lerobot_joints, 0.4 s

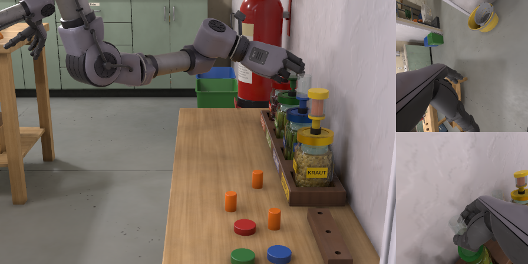R joints 10 2 80 -57 -48 137, 606 -382 205, 86 -5 -51, -4 -100 3, 27, tips 15 25 124, 22 67 125, 5 67 125, -12 42 56, -28 40 51. L joints -16 15 124 -20 -101 -1, 274 436 180, -48 48 -73, -87 -29 39, 96, tips 15 12 123, 26 -105 124, 5 -106 125, -16 -106 122, -40 -102 103. Torso joints 738. Base. Camera -479 -1228 507, 63 70 -33, 74 -67 0
{"right_j1.pos": 9.5, "right_j2.pos": 1.7, "right_j3.pos": 80.4, "right_j4.pos": -56.9, "right_j5.pos": -48.4, "right_j6.pos": 136.5, "right_grip.pos": 28, "right_thumb_x.pos": 14.8, "right_thumb_y.pos": 25.4, "right_thumb_z.pos": 124.0, "right_index_x.pos": 22.2, "right_index_y.pos": 66.7, "right_index_z.pos": 125.1, "right_middle_x.pos": 5.0, "right_middle_y.pos": 67.3, "right_middle_z.pos": 125.0, "right_ring_x.pos": -11.7, "right_ring_y.pos": 42.2, "right_ring_z.pos": 56.4, "right_little_x.pos": -27.7, "right_little_y.pos": 40.0, "right_little_z.pos": 51.4, "left_j1.pos": -15.9, "left_j2.pos": 15.2, "left_j3.pos": 124.4, "left_j4.pos": -20.2, "left_j5.pos": -101.3, "left_j6.pos": -1.1, "left_grip.pos": 100, "left_thumb_x.pos": 15.0, "left_thumb_y.pos": 12.0, "left_thumb_z.pos": 123.1, "left_index_x.pos": 25.9, "left_index_y.pos": -105.4, "left_index_z.pos": 124.4, "left_middle_x.pos": 5.0, "left_middle_y.pos": -106.2, "left_middle_z.pos": 125.3, "left_ring_x.pos": -16.1, "left_ring_y.pos": -106.4, "left_ring_z.pos": 121.7, "left_little_x.pos": -39.7, "left_little_y.pos": -102.0, "left_little_z.pos": 103.2, "t1.pos": 738.2, "forward.pos": 0.0, "left.pos": 0.0, "turn_left.pos": 0.0}

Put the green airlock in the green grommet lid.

{"right_j1.pos": 9.4, "right_j2.pos": 1.9, "right_j3.pos": 78.7, "right_j4.pos": -58.1, "right_j5.pos": -47.4, "right_j6.pos": 138.6, "right_grip.pos": 12, "right_thumb_x.pos": 17.8, "right_thumb_y.pos": 55.0, "right_thumb_z.pos": 113.2, "right_index_x.pos": 21.3, "right_index_y.pos": 51.0, "right_index_z.pos": 120.1, "right_middle_x.pos": 5.0, "right_middle_y.pos": 51.6, "right_middle_z.pos": 118.9, "right_ring_x.pos": -11.6, "right_ring_y.pos": 42.3, "right_ring_z.pos": 56.3, "right_little_x.pos": -27.5, "right_little_y.pos": 40.1, "right_little_z.pos": 51.3, "left_j1.pos": -15.9, "left_j2.pos": 15.2, "left_j3.pos": 124.4, "left_j4.pos": -20.2, "left_j5.pos": -101.3, "left_j6.pos": -1.1, "left_grip.pos": 100, "left_thumb_x.pos": 15.0, "left_thumb_y.pos": 12.0, "left_thumb_z.pos": 123.1, "left_index_x.pos": 25.9, "left_index_y.pos": -105.4, "left_index_z.pos": 124.4, "left_middle_x.pos": 5.0, "left_middle_y.pos": -106.2, "left_middle_z.pos": 125.3, "left_ring_x.pos": -16.1, "left_ring_y.pos": -106.4, "left_ring_z.pos": 121.7, "left_little_x.pos": -39.7, "left_little_y.pos": -102.0, "left_little_z.pos": 103.2, "t1.pos": 738.3, "forward.pos": 0.0, "left.pos": -0.1, "turn_left.pos": 0.0}
